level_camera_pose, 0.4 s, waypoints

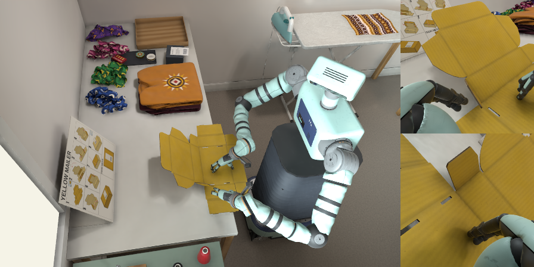R 169 1352 765, 3 100 0, -99 3 -15, 81, tips 13 -11 103, 18 89 104, 3 90 105. L 165 1279 610, 14 82 55, 98 -6 -17, 81, tips 13 11 103, 18 -88 105, 3 -90 105. Base. Camera 1368, 3 81 59, 100 -4 0
R542838441503600500401503485081t500500500i500500500m500500500 L541820402514582555598494483081t500500500i500500500m500500500 B500500500

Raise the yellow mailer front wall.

R542835442504600500402504479070t500510501i500492501m500489500 L550822402504579561600499496074t500492501i499509500m500509500
